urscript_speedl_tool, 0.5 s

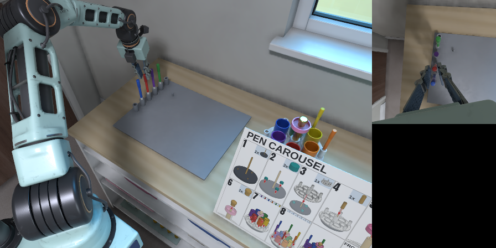R -196 672 884, 7 97 25, 97 -1 -25, 22. Base. Camera 822, -3 74 67, 100 4 0

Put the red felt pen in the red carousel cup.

speedl(in_tool([-0.003, -0.001, 0.012, 0.00, 0.00, 0.00]), a=5)
rq_move(239)
set_base([0.000, 0.000, 0.000])
